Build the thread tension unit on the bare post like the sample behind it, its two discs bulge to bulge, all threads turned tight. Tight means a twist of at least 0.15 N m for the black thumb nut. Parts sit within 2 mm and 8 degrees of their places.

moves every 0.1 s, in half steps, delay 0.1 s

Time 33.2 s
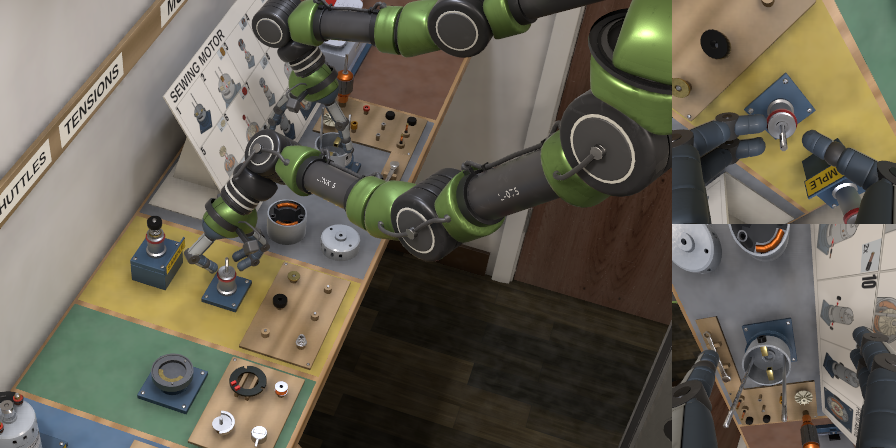C544 R516827644500600500408501539126t500425646i512574647m488574647e574741616 L482840573495600498410494456030t500524630i512477631m488477630e560761522

L575462516
L595496523i500499500
L604526526
L602548526
L596560525
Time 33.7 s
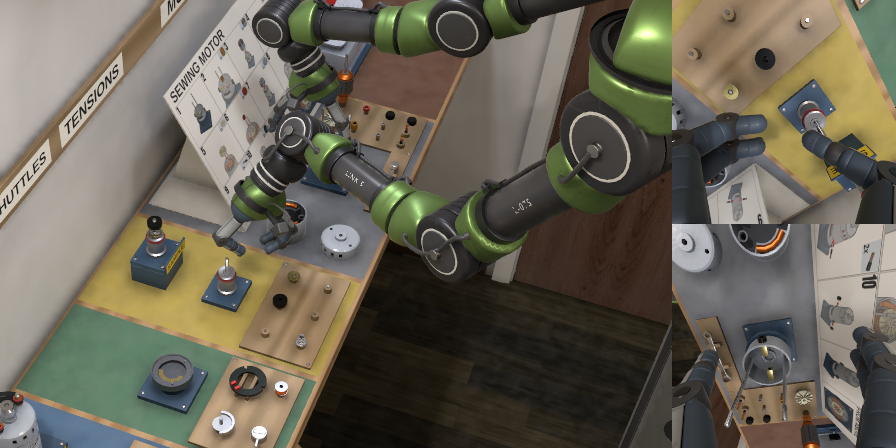C544 R516827644500600500408500539126t500425646i512574647m488574647e574741616 L496836576495600498410494457030t500524630i512477631m488477630e569766519

L579564518
L559562511
L534552506
L516542501
L506532500
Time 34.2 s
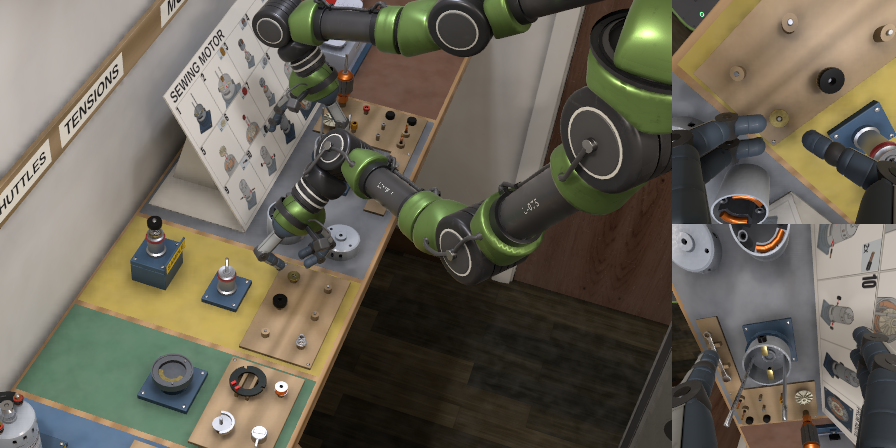C544 R516827644500600500408500539126t500425646i512574647m488574647e574741616 L511850581495600497410494457031t500524630i512477631m488477630e574767521

L502524498
L500518498
L500512496
L500506498
L502502498
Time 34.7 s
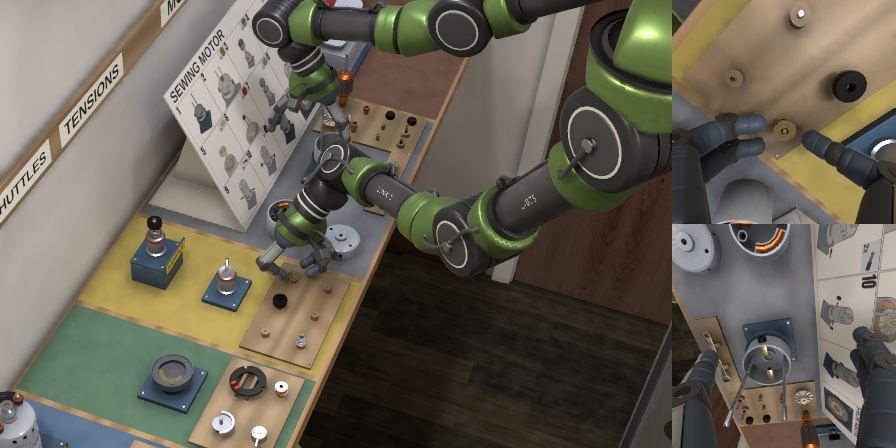C544 R516827644500600500408500539126t500425646i512574647m488574647e574741616 L511854581495600497410494456031t500524630i512477631m488477630e573766522

hold
hold
Lt500495500i500505500m500505500
hold
Lt500495500i500505500m500505500
Lt500495500i500505500m500505500
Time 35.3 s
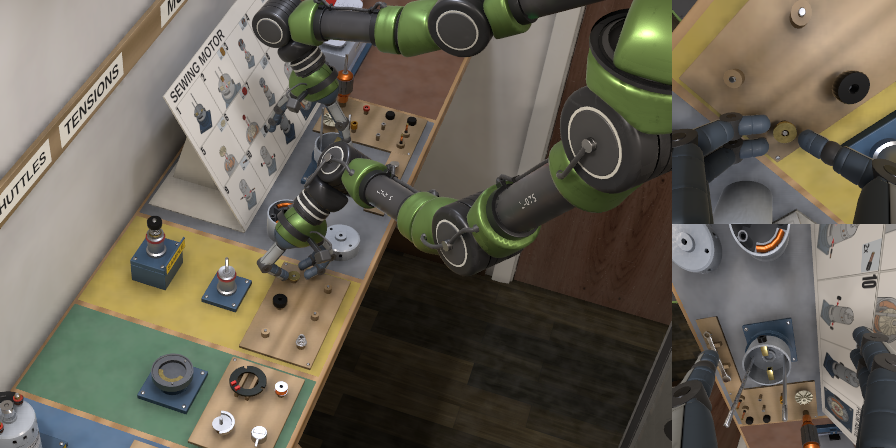C544 R516827644500600500408500539126t500425646i512574647m488574647e574741616 L511855581495600497410494456022t500520629i512481631m488481630e573766523

Lt500495500i500505500m500505500
Lt500495500i500505500m500505500
Lt500495500i500505500m500505500
Lt500495500i500505500m500505500
Lt500495500i500505500m500505500
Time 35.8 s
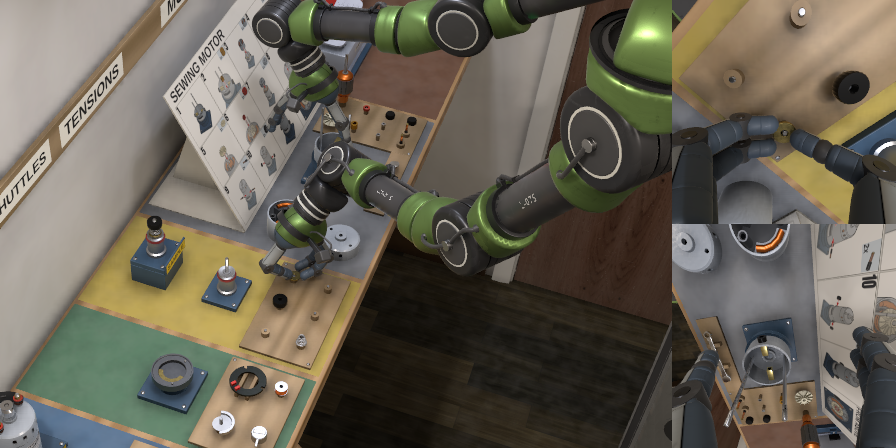C544 R516827644500600500408500539126t500425646i512574647m488574647e574741616 L511855581495600497410494456009t500513630i512487631m488487631e573766522

Lt500498499i500501499m500501499
Lt500496497i500503498m500502498
Lt500494495i500504496m500504497
hold
L500496498
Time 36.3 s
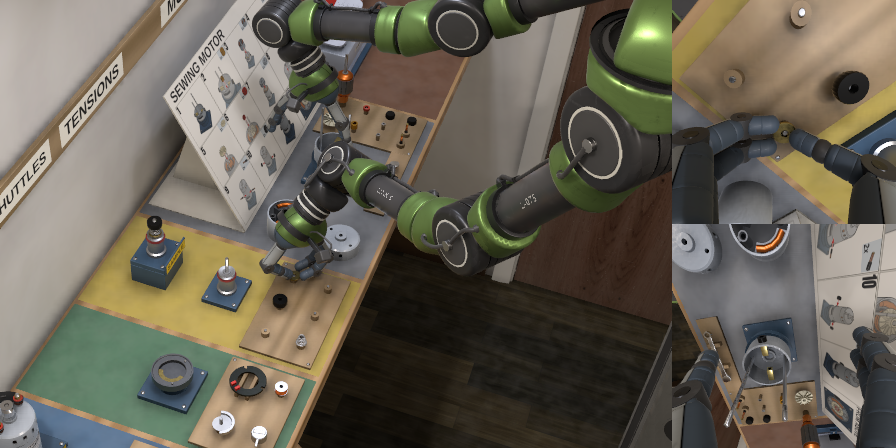C544 R516827644500600500408500539126t500425646i512574647m488574647e574740616 L511855581495600497410494456009t500513629i512487631m488487631e573766522

L500494498i500504498
L502488498
L502482498
L502472498
L498462496
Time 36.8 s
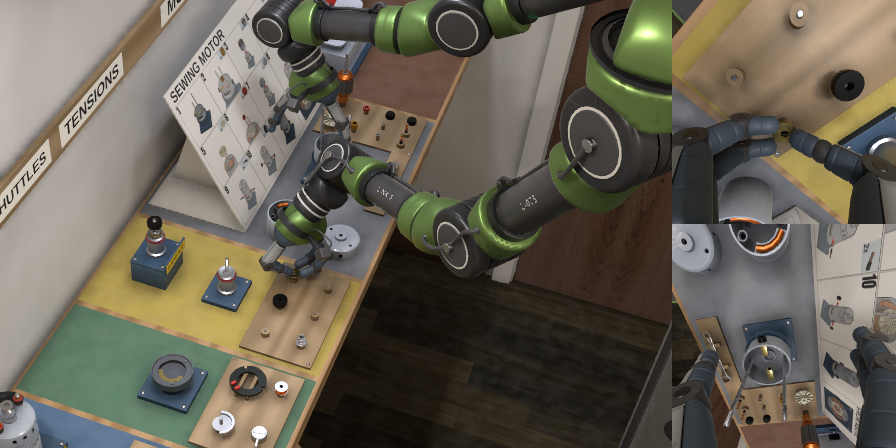C544 R516827644500600500408500539126t500425646i512574647m488574647e574741616 L511852581495600498410494456009t500513629i512487630m488487631e574766521

L486450493
L465440488
L437436479
L412436475
L400442471
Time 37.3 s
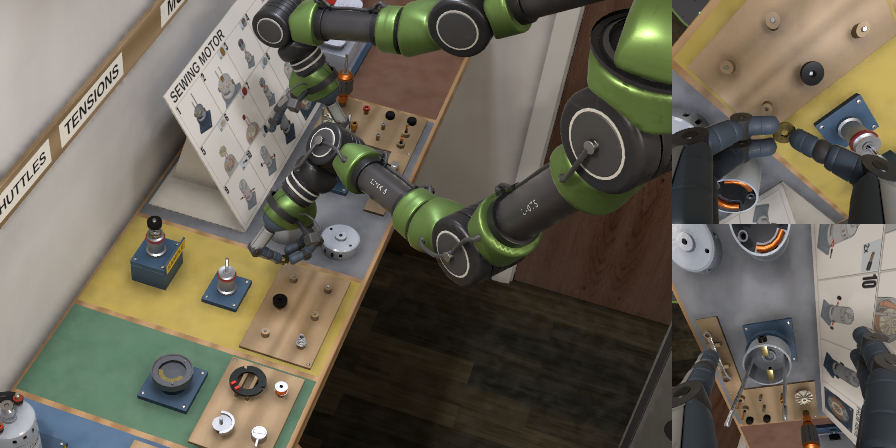C544 R517827644500600500408500539126t500425646i512574647m488574647e574741616 L503841578495600498410494456009t500513629i512487630m488487631e571767519

L400452471
L412470473
L429486478
L449496483
L469500488
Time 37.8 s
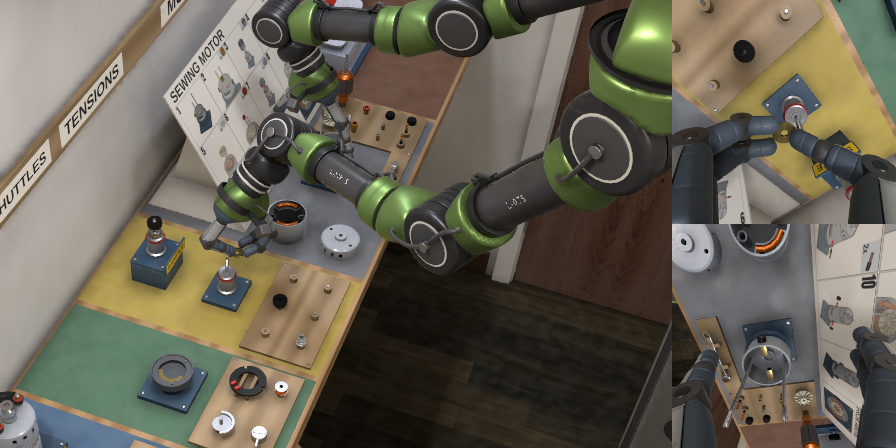C544 R516827644500600500408500539126t500425646i512574647m488574647e574741616 L485835574495600497410495457009t500513629i512487630m488487631e562762521

L484500493
hold
hold
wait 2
L502502498
L502506498
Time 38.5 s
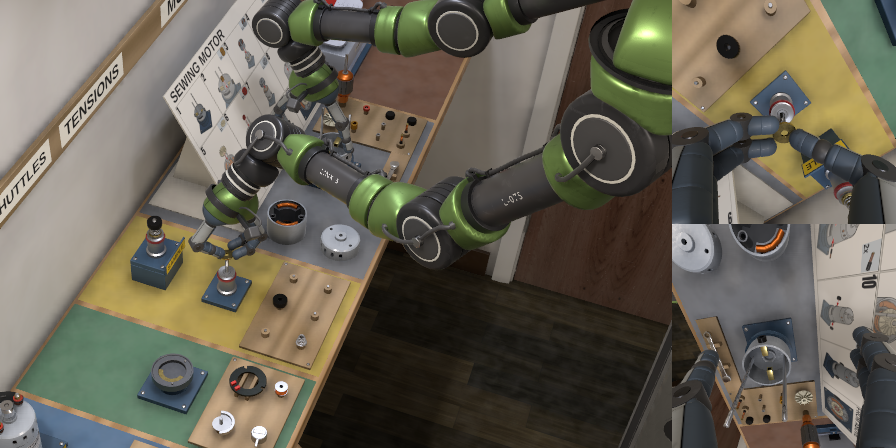C544 R516827644500600500408500539126t500425646i512574647m488574647e574741616 L483836573495600497410494456009t500513629i512487630m488487631e561761522

L502508498
L502510498i500504499m500505497
L502512498
L504512498
L504514496
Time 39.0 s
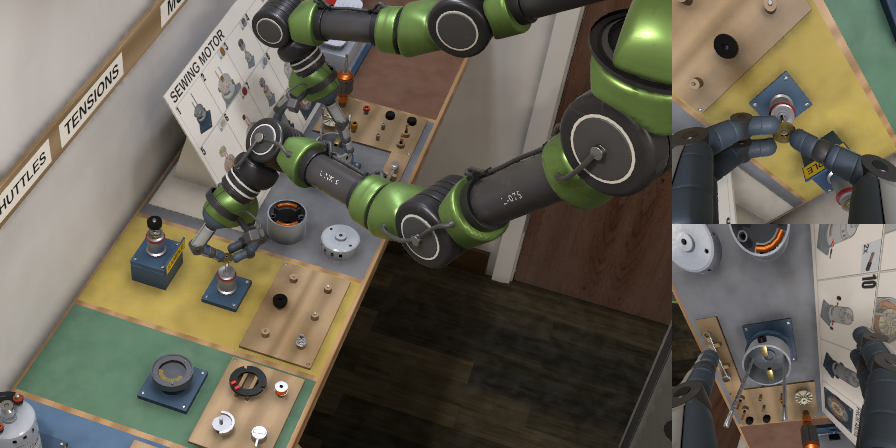C544 R516827644500600500408500539126t500425646i512574647m488574647e574741616 L483838573495600497410494457009t500513629i512487631m488487631e560761522

L502512498
L502512498
L502512498
L502514498
L502514498
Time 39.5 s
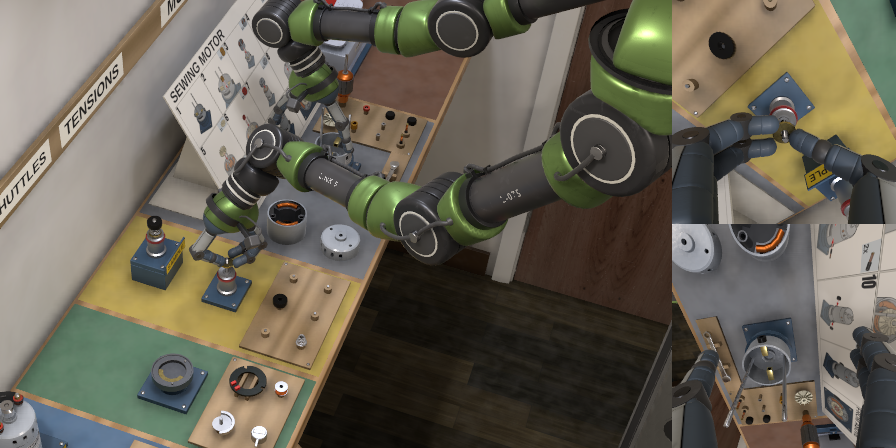C544 R516827644500600500408500539126t500425646i512574647m488574647e574741616 L483841573495600497410494457009t500513629i512487631m488487631e559760523

L502514496
L502512498
L502512498
L502512498
hold
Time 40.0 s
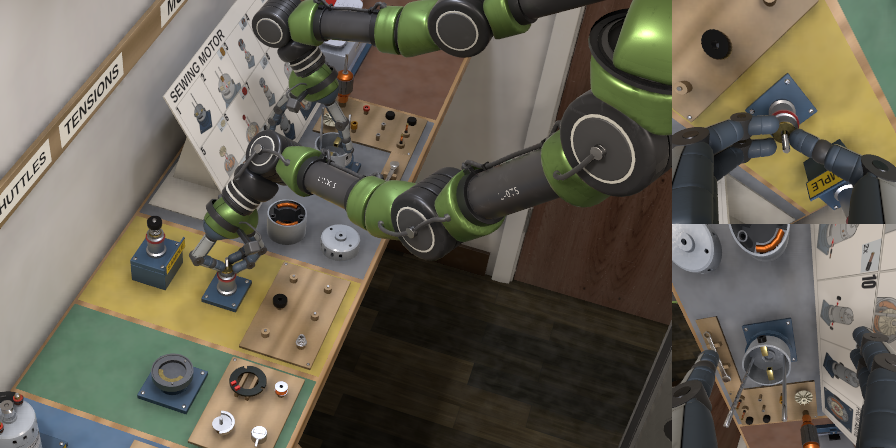C544 R516827644500600500408500539126t500425646i512574647m488574647e574741616 L483844573495600497410494456009t500513629i512487631m488487631e558759524

L502504498
hold
hold
hold
Lt500497499i500502499m500504498
Lt500499500i500501500m500501500
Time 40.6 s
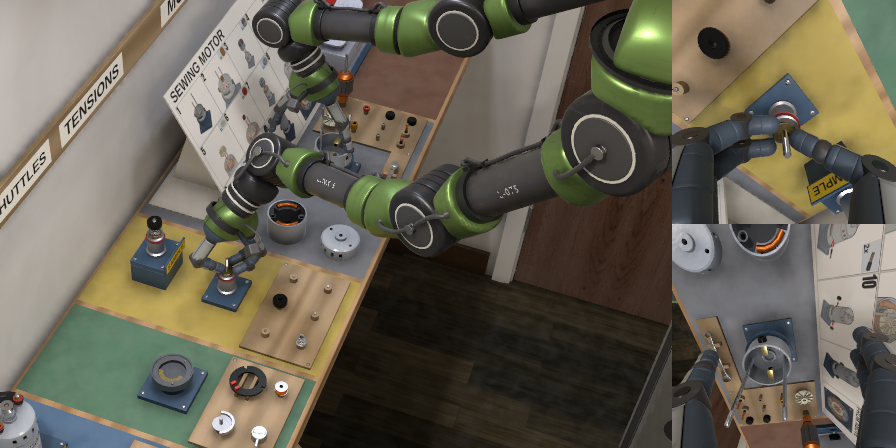C544 R516827644500600500408500539126t500425646i512574647m488574647e574741616 L483845573495600497410494456009t500513629i512487631m488487631e558758524

Lt500501500i500499500m500499500
Lt500503500i500497500m500497500
Lt500505500i500496500m500495500
Lt500508500i500493500m500493500
Lt500507500m500495500
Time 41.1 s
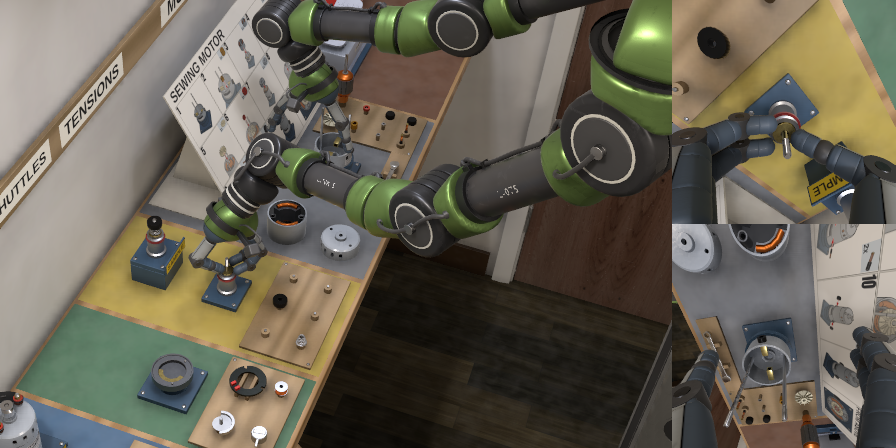C544 R516827644500600500408500539126t500425646i512574647m488574647e574741616 L483845573495600497410494456014t500516629i512485631m488484631e558758524

Lt500504500i500495500
Li500498500
hold
L502492496t500499500i500501499
L502478496
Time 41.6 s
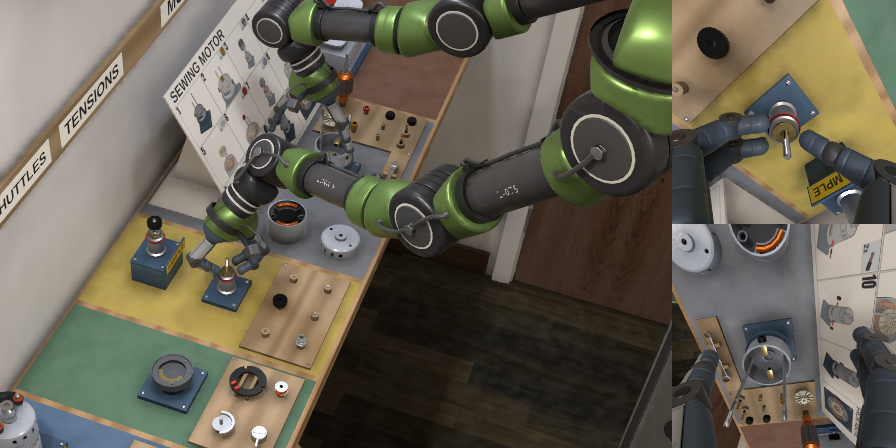C544 R516827644500600500408500539126t500425646i512574647m488574647e574741616 L483845573495600497410494456025t500522629i512479631m488480631e558758524

L504458496
L510436491
L525430477
L555452451
L580484427
